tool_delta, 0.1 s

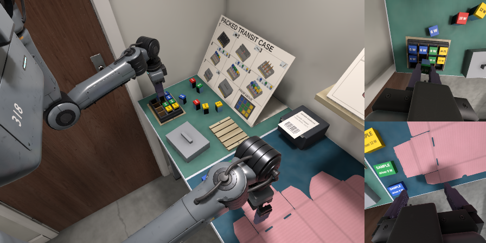R 94 605 235, 0 100 0, 37 0 -93, 94. L -180 633 731, 0 100 -1, 38 -1 -93, 23. Base. Camera 739, -10 75 65, 99 13 0

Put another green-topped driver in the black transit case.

R500500500 L504492510501500489494 B500500500
